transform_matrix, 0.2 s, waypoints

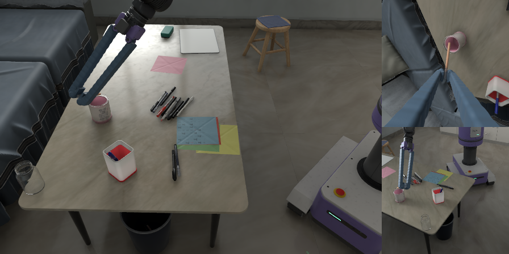R 867 -831 660, 63 -26 -73, -18 86 -47, 9. Camera 1172 7 1264, -52 -53 -68, -72 70 1
matrix: -0.753 -0.183 0.631 0.867 -0.430 0.864 -0.263 -0.831 -0.497 -0.469 -0.730 0.660; gripper: 0.009

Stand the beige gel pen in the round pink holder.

matrix: -0.678 -0.134 0.722 0.862 -0.389 0.900 -0.198 -0.834 -0.623 -0.416 -0.663 0.668; gripper: 0.006
